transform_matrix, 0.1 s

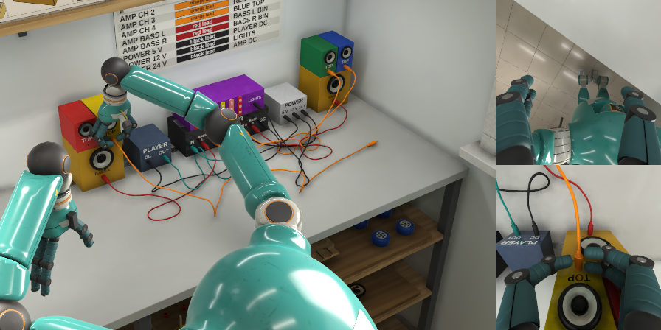R 653 -384 142, 17 -8 -98, 45 89 1, 14, tips 0 -16 129, 12 15 130, -12 15 130. L 372 167 258, 0 0 -100, 0 -100 0, 126, tips 0 75 145, 12 -74 147, -12 -74 147. Base. Camera -417 998 1231, 36 -75 -56, -90 -44 2
right matrix: -0.876 0.451 0.173 0.653 0.445 0.892 -0.075 -0.384 -0.188 0.011 -0.982 0.142; gripper: 0.014; thumb: 0.000 -0.016 0.129; index: 0.012 0.015 0.130; middle: -0.012 0.015 0.130
left matrix: 1.000 0.000 0.000 0.372 0.000 -1.000 0.000 0.167 0.000 0.000 -1.000 0.258; gripper: 0.126; thumb: 0.000 0.075 0.145; index: 0.012 -0.074 0.147; middle: -0.012 -0.074 0.147
base: 0.000 0.000 0.000

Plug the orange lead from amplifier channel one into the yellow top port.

right matrix: -0.876 0.451 0.171 0.653 0.447 0.892 -0.067 -0.384 -0.183 0.017 -0.983 0.142; gripper: 0.019; thumb: 0.000 -0.019 0.129; index: 0.012 0.017 0.130; middle: -0.012 0.017 0.131
